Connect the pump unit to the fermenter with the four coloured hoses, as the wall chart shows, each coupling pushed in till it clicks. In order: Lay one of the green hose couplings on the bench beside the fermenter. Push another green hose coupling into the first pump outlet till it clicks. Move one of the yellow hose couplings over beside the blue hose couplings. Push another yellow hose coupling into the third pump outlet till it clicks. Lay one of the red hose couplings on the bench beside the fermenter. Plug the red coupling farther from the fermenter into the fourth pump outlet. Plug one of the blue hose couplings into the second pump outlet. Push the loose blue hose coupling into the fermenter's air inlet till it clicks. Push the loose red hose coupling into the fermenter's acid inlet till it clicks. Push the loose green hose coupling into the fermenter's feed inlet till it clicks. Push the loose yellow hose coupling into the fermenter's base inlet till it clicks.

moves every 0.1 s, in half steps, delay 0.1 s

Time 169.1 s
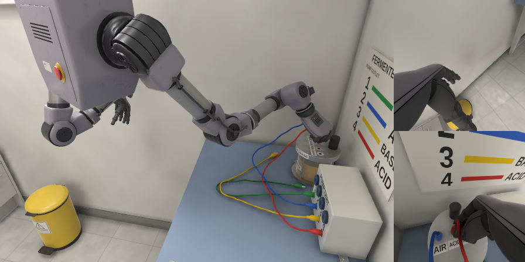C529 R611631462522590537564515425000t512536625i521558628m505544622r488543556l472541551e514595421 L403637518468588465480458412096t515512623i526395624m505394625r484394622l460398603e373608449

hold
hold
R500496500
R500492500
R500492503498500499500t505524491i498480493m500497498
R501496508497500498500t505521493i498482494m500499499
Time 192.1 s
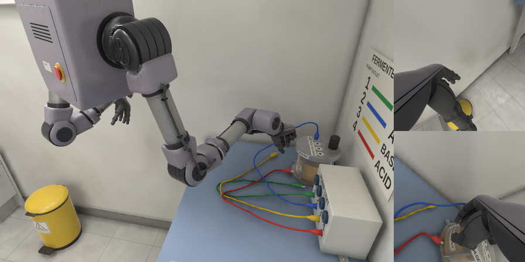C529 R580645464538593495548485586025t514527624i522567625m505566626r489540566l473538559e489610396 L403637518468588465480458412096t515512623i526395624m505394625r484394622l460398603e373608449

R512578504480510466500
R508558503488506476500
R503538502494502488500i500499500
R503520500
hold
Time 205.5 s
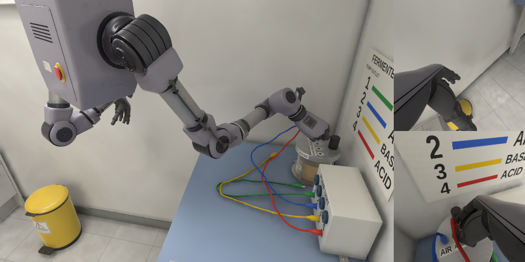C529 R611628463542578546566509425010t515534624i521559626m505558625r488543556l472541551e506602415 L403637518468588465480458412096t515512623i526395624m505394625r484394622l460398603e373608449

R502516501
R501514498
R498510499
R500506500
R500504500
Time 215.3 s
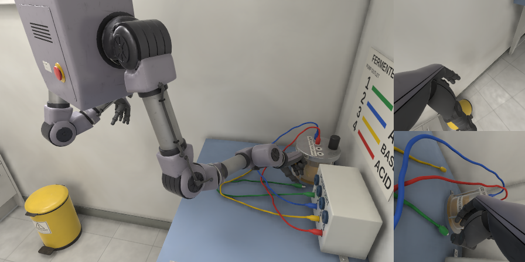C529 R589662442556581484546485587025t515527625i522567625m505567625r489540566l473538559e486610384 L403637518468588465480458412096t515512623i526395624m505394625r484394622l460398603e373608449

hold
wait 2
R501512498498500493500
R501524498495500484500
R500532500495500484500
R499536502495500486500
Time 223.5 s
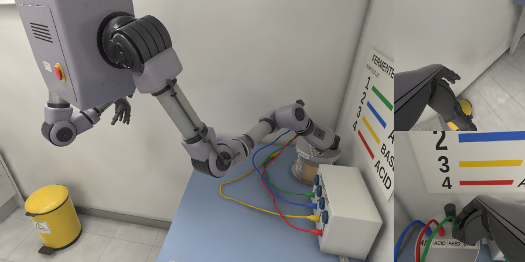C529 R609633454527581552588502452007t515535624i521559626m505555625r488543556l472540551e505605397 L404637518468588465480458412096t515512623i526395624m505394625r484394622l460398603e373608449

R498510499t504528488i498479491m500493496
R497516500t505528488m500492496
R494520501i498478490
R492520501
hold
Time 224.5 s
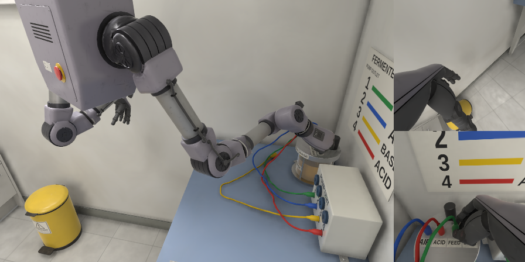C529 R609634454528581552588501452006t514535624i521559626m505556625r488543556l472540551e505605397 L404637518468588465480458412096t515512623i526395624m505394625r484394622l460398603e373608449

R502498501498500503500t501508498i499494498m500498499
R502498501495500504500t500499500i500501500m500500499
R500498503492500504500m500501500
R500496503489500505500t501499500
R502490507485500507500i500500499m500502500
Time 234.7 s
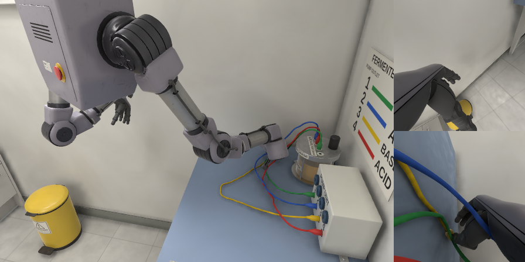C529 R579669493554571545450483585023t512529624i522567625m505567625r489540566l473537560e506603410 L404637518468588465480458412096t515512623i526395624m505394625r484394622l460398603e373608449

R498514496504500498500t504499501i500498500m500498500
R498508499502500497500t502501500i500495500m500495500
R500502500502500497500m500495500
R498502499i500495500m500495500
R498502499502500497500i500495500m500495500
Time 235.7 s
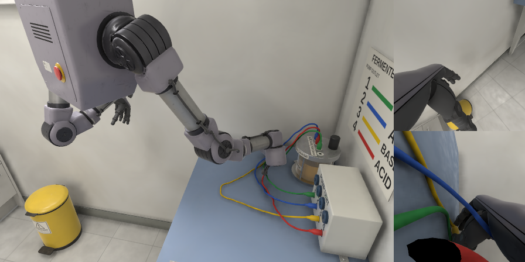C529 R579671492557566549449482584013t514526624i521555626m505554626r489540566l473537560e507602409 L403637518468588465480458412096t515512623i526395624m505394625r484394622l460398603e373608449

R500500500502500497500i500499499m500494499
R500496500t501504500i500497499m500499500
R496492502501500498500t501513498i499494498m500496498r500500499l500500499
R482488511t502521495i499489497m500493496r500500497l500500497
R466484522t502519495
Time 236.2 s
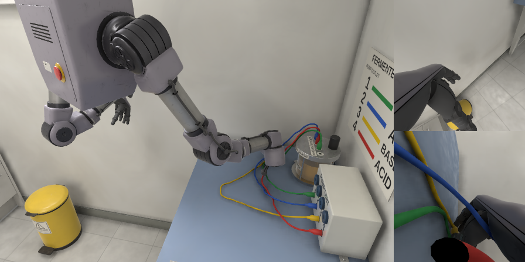C529 R578670493559564550449482584009t514528625i521553626m505550625r489540566l473537559e506603408 L403637518468588465480458412096t515512623i526395624m505394625r484394622l460398603e373608449

R462478529t502518495i499488496m500492496r500500497
R467472525t502518495i499487495r500500497l500500498
R478466516l500500498
R489468509i499487495r500500497l500500498
R495482504r500500497l500500498
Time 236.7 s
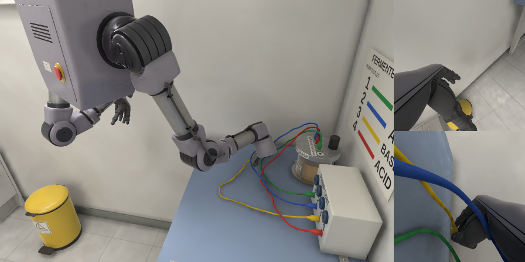C529 R570663498559564550449482584007t514529625i521553626m505549625r489540561l473537555e497607408 L403637518468588465480458412096t515512623i526395624m505394625r484394622l460398603e373608449

hold
Rr500501497l500501498
hold
hold
R497484500500504507500r500501499l500501499
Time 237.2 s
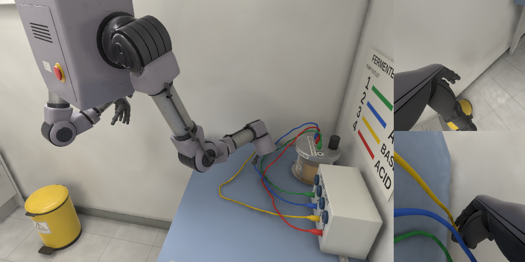C529 R570662498559564550449482584007t514528625i521553626m505549625r488541557l473538553e495608408 L403637518468588465480458412096t515512623i526395624m505394625r484394622l460398603e373608449

R489468502498508513500
R478454504494514525500
R473444500493520537500r500501499l500501499
R474436488492528541500t503520494i499487495m500492496
R479438475491532543500t503522493i499486494m500491495
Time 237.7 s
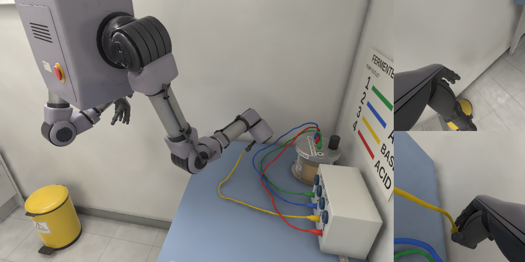C529 R564651498548578540464476590007t514528625i521553626m505549625r488543556l472540551e490609408 L403637518468588465480458412096t515512623i526395624m505394625r484394622l460398603e373608449

R483446465492534541500t503524492i499484494m500490495
R491450459493536540500t503525492
R494452451493538540500
R499454447495540538500t504525492m500490494
R506462448495542534500
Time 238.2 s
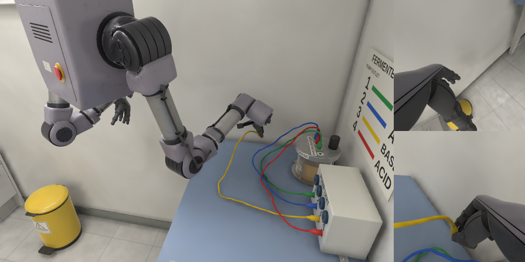C529 R560637486526594521506477597006t513528625i521552626m505548625r488543555l472540551e486610405 L403637518468588465480458412096t515512623i526395624m505394625r484394622l460398603e373608449

R514468446496544532500
R523474445498546530500
R528478444499546529500t504519495i499489496m500493496
R534482446500548527500
R539488447502550524500
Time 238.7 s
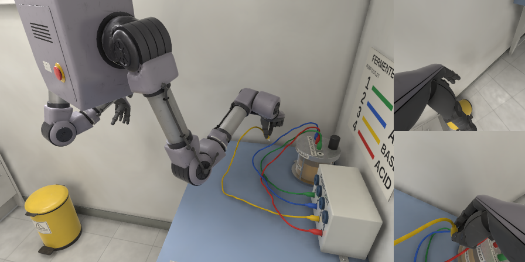C529 R565629471505599513550486585007t513528625i521552626m505548625r488543555l472540551e491610396 L403637518468588465480458412096t515512623i526395624m505394625r484394622l460398603e373608449

R540492448505550521500
R539492449506550519500
R541492451505552516500
R543490452508552513500
R543490455512552511500
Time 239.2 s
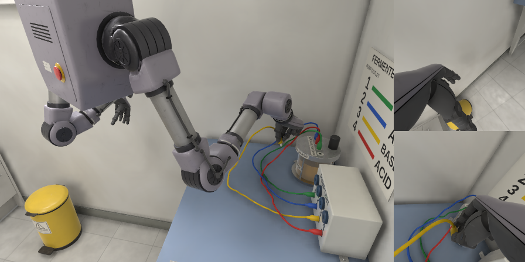C529 R576627457494598518585496552007t514528625i521552626m505548625r488543555l472540551e499607385 L403637518468588465480458412096t515512623i526395624m505394625r484394622l460398603e373608449

R545490459513552509500t504520494
R549490464514552508500
R551488468515554506500t504521494
R550488472516552502500i499488496
R550490475517550500500t504523493i499487495m500492495
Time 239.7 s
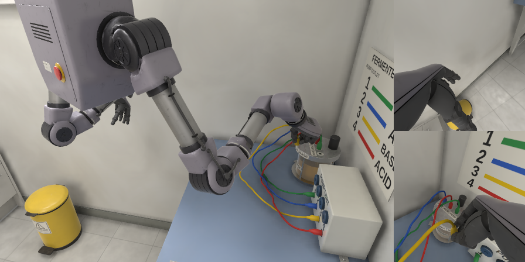C529 R589624448499594534600499505007t514528625i521552626m505548625r488543555l472540551e504603378 L403637518468588465480458412096t515512623i526395624m505394625r484394622l460398603e373608449

R551490478521550498500t504525492i499486495m500491495
R551490480522550496500t504523493i499487495m500492495
R549492481521546495500t504525492i499486495m500491495
R543496482519540494500t504526491m500490494
R531504488515528493500
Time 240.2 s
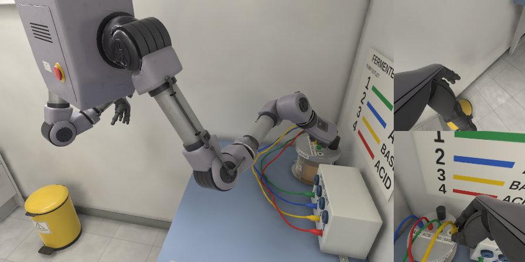C529 R603621442519586547592500462007t513528625i521552626m505548625r488543555l472540551e507602380 L403637518468588465480458412096t515512623i526395624m505394625r484394622l460398603e373608449

R518514493510516497500t504520494i499490496m500493496
Ri499489496
R501504498501502498500
R500500500
hold
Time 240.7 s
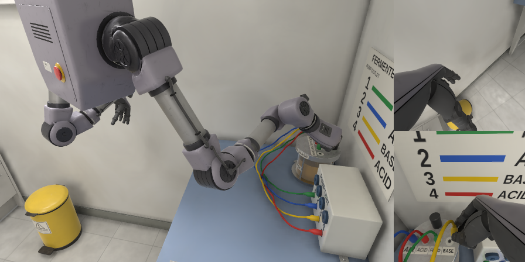C529 R607623441527582550588501452007t514528625i521553626m505548625r488543555l472540551e507602381 L403637518468588465480458412096t515512623i526395624m505394625r484394622l460398603e373608449

hold
hold
hold
R506508509492500507500
R510514520487500515500
R511518523t504520494i499488495m500491495
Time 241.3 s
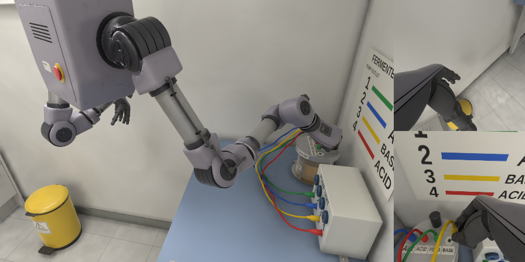C529 R607624442524585547588502452007t514529625i521553626m505548625r488543555l472540551e508603383 L403637518468588465480458412096t515512623i526395624m505394625r484394622l460398603e373608449

R508522516t504522493i499486495
R504526508499500502500t504519495i499488496m500492496
R502522504
R500516503
R498514499t504520494
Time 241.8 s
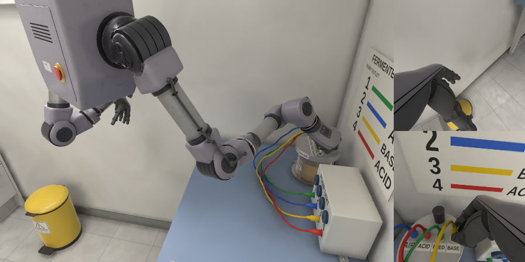C529 R609630445521587545588504452007t514528625i521552626m505547625r488543555l472540551e509603391 L403637518468588465480458412096t515512623i526395624m505394625r484394622l460398603e373608449

R498512499
R498510499
R498512499
R496514499t503522493m500493495
Rt503524493i499488496m500492495
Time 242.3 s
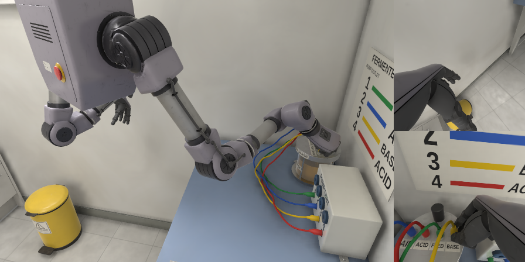C529 R609632445521587545588503452007t514527625i521552626m505547625r488543555l472540551e508603391 L404637518468588465480458412096t515512623i526395624m505394625r484394622l460398603e373608449

Rt503526491i499487495m500491494
Rt504526491m500490494
hold
hold
R496512502t504530489i499483493m500487492
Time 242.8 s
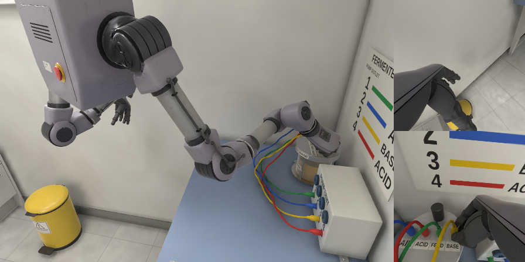C529 R609632445521587545588503452006t514529625i521552626m505548625r488543555l472540551e508603391 L404637518468588465480458412096t515512623i526395624m505394625r484394622l460398603e373608449

R498518503t504532488i499482492
R495522504m500486491
R490518503
R489518505
R492518504
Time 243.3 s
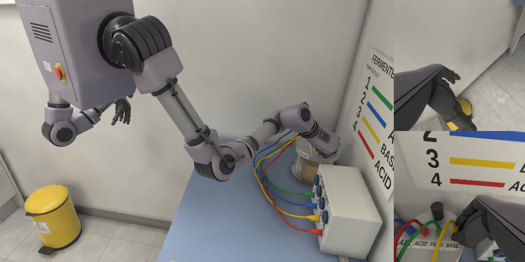C529 R609634445522587545588503452005t514529625i521553626m505547624r488543555l472540551e507604391 L404637518468588465479458412096t515512623i526395624m505394625r484394622l460398603e373608449

Ri498479491m500492495
Rt504527490
hold
hold
R498508499t504528489i498476490m500496498
R500500500t503522492i498481493m500497498
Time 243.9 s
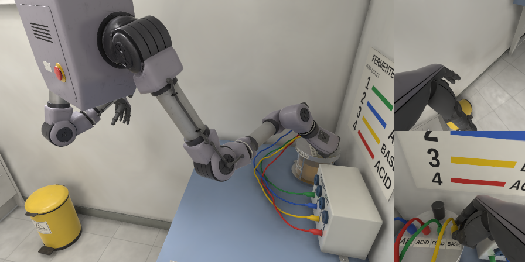C529 R608634445521587545588503452000t514532624i521555627m505539620r488543555l472540551e507604391 L404637518468588465480458412096t515512623i526395624m505394625r484394622l460398603e373608449

R500500500t501508498i499494498m500499499
R500500500497500500500t501500500i500501500m500501500
Rt501500500
Rt500500499i500502500m500502500
Ri500503500
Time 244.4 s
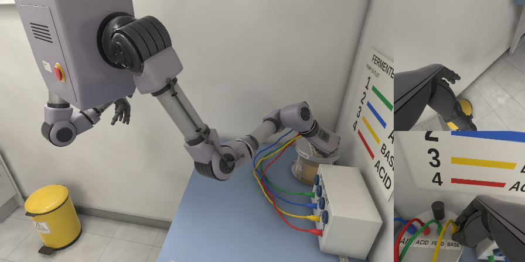C529 R608634445521587544588503452003t514529625i521555627m505540620r488543555l472540551e508603392 L403637518468588465480458412096t515512623i526395624m505394625r484394622l460398603e373608449

Rt501499499i501508501m500504500
Rt501496500i501511499m500511502r500499503l500499502
Rt502494500i502517498m500519504r500497506l500498505
Ri501512498m500518504r500498507l501498506
Rt501499500i500502498m500513503r500498506l500499505
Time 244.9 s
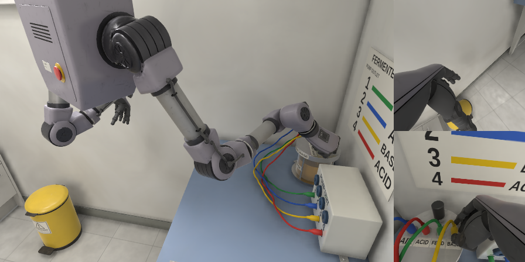C529 R608634445521587544588503452017t514525624i522564627m505551622r488542558l473539553e508603392 L403637518468588465480458412096t515512623i526395624m505394625r484394622l460398603e373608449

Rt500502501i500496500m500506502r500500505l500500504
R500500503499500502500t500504501
R500498503496500502500t500504500i500497500r500500502
R500496503493500502500t500504500
R500490507490500503500t500503500i500499500
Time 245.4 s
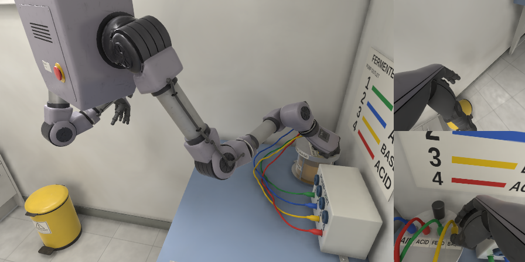C529 R608634446520588543588503452023t515526625i522565625m505564625r489540565l473538559e508603393 L403637518468588465480458412096t515512623i526395624m505394625r484394622l460398603e373608449

R500484510486500505500
R499478512486500502500
R497478510489500502500t500502500i500498500m500498500
R497488508492500501500t500505500i499495500m500495500
R499494504494500501500t500506500i499495500m500495500
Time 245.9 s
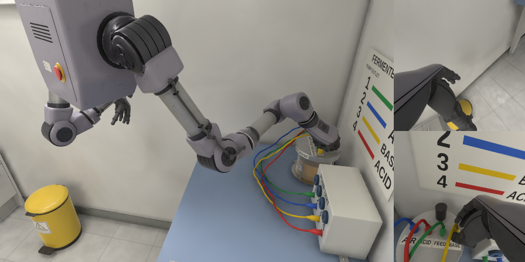C529 R608630447518593533588501452020t515529625i522564625m505564625r489540566l473538559e510602400 L403637518468588465480458412096t515512623i526395624m505394625r484394622l460398603e373608449

R502500501496500502500t500506500i499494500m500495500
R500500500496500502500t500505500i499494500m500495500
R500500500496500502500t500505500i499494500m500495500
R502500501496500502500t500505500i499494500m500495500
R502500501496500502500t500502499i500497499m500499499
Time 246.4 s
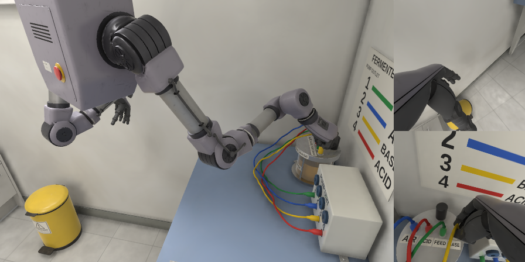C529 R608629448516594529588500452004t515537625i521555626m505556626r489540566l473538559e510602402 L403637518468588465480458412096t515512623i526395624m505394625r484394622l460398603e373608449

R499502502498500503500t501512496i499493497m500494497r500500499l500500499
R497506498t501514495i499493497m500493497r500500497l500500498
R495510494t501514496i499493498
R492518494t501515495i499492498m500492497r500500497l500500498
R490526497t502516495m500491497r500500497l500500498
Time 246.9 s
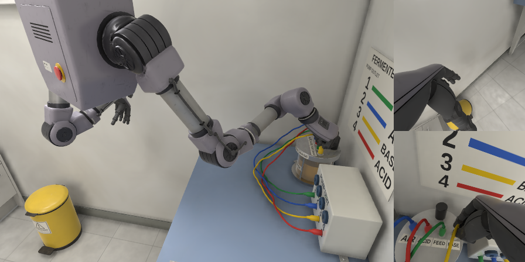C529 R608629447515595527588500452001t515538625i521552625m505555626r489540563l473538558e511601403 L404637518468588465480458412096t515512623i526395624m505394625r484394622l460398603e373608449

R487534501t502517494i499492497m500491496r500501498l500500498
R484542501t502518494m500490496r500501498l500501498
R482546501499500504500t502519493i499492496m500488495
R480544500l500501499
R477546501t502520492i499492496l500500499
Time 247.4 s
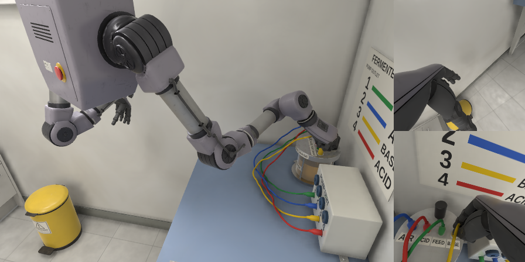C529 R608631447517595527588498452000t515539625i521550625m505557626r488541560l473539555e509602402 L404637518468588465479458412096t515512623i526395624m505394625r484394622l460398603e373608449

Rt502521492i499491497m500487495r500501499
Rt501518494i499493498m500488496
R477544501t501512496i500495498m500491497
Rm500490496r500499501l500500501
hold
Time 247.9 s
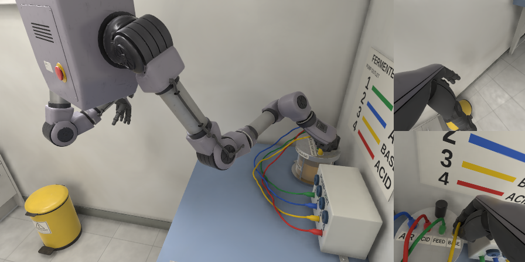C529 R607631447518595527588497452000t516540624i521552626m505559627r488542559l473539554e508603402 L404637518469588465479458412096t515512623i526395624m505394625r484394622l460398603e373608449

Rt500513495i499492497m500488495
R486528499
R493512500t500515494i499490496m500486495
R498502499
R503494500t501517494i499489496m500485495r500501499l500500499
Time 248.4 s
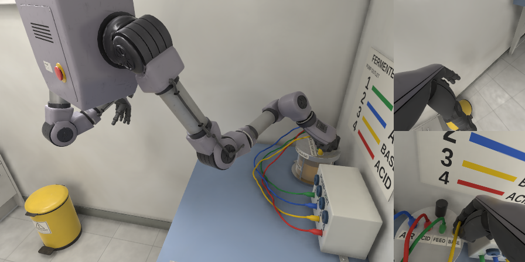C529 R607632447516595527588499452000t516541624i521554626m505560627r488541560l473539555e509602403 L404637518468588465480458412096t515512623i526395624m505394625r484394622l460398603e373608449

R504488501t501518493i499488496m500485494
R504484501t501520492i499489496m500484493
R504482501
Rt502522491i499489495m500483492r500500499l500500499
Rt503524490i499489495m500483491
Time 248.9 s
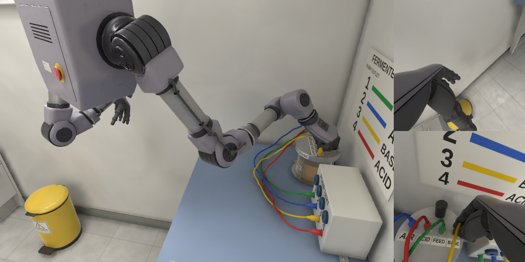C529 R608630447514595527588501452000t515540624i521551625m505559628r488542559l473539554e511601404 L403637518468588465480458412096t515512623i526395624m505394625r484394622l460398603e373608449

hold
Rt504526488i499490495m500483491r500500499l500501499
Rt505527488
Rt504521491i500494497m500487493r500500501l500500501
R503490500t502505497i501506501m500497496r500499504l500499503
Rt502490500i501516502m500507498r500499506l500499505
R502488497t501486500i502517501m500510498r500499506l500499505
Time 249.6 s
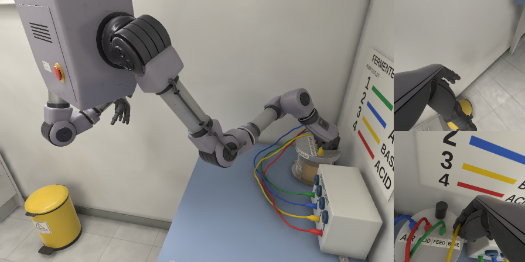C529 R608630448514595527588500452000t514541624i521549624m505557627r488542559l473539554e511601404 L403637518468588465480458412096t515512623i526395624m505394625r484394622l460398603e373608449

R497488488t501484500i502516500m500510499r500499505l500499504
R487492481t501488500i501508500m500505500
R474484468494490498500t500494500i500503500
R462474457490478493500t500501500
R445476467484466488500
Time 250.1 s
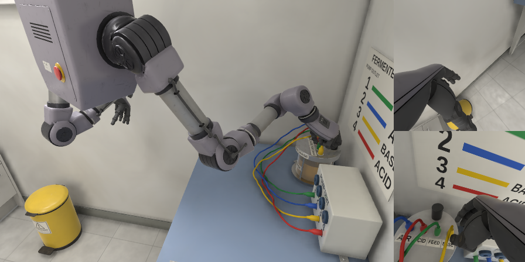C529 R606625444515595526589498454029t516523624i522568625m505567625r489540566l473538559e510602398 L403637518468588465480458412096t515512623i526395624m505394625r484394622l460398603e373608449

R430484491479458485500t500503500
R430480511477454484500
R438464517477452484500
R459450512479456485500t500501500
R477446508482460487500
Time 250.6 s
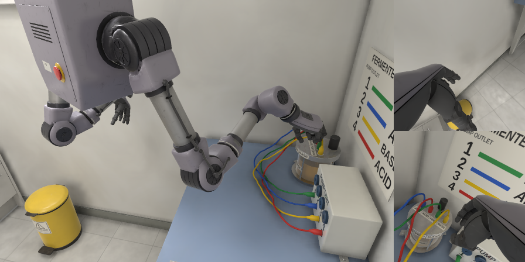C529 R589618441521597515598480493026t515526624i522567625m505567625r489540566l473538559e498607385 L403637518468588465480458412096t515512623i526395624m505394625r484394622l460398603e373608449

R488452506487472491500
R493466502494486495500
R496480502
hold
hold
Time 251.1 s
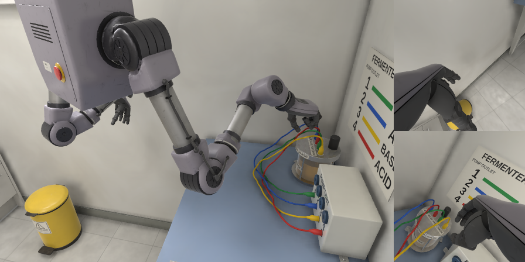C529 R585607442526596510595473516025t515527624i522567625m505567625r489540566l473538559e499606382 L403637518468588465480458412096t515512623i526395624m505394625r484394622l460398603e373608449

hold
hold
hold
hold
hold
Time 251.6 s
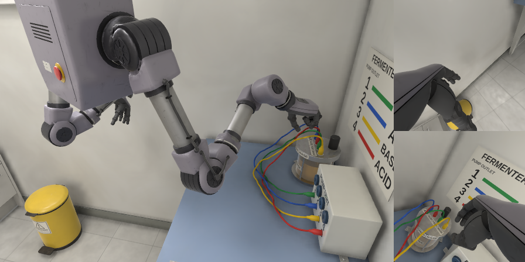C529 R585607442526596510595473516025t515527624i522567625m505567625r489540566l473538559e499606382 L403637518468588465480458412096t515512623i526395624m505394625r484394622l460398603e373608449

hold
hold
hold
hold
hold
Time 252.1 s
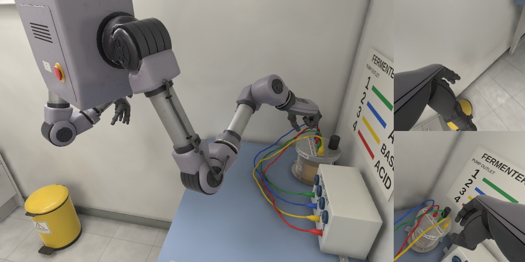C529 R585607442526596510595473516025t515527624i522567625m505567625r489540566l473538559e499606382 L403637518468588465480458412096t515512623i526395624m505394625r484394622l460398603e373608449

done
